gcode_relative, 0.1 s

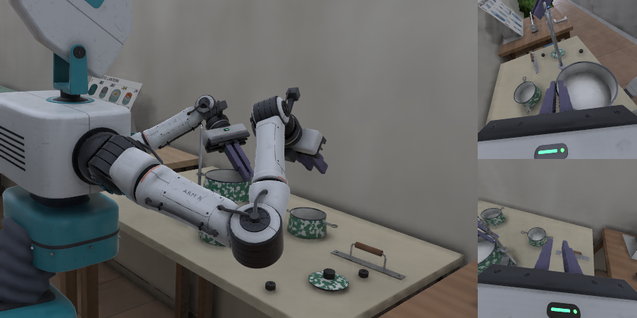R 529 -327 257, 81 15 -57, 18 -98 0, 25. L 540 -90 167, -5 -79 -61, -98 15 -12, 7. Base. Camera -464 -1113 588, 66 70 -25, 74 -67 6

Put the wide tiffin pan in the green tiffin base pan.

T2 G91 G1 X0.1 Y-0.1 Z-16.3 A0.0 B0.0 C0.0 S0.3
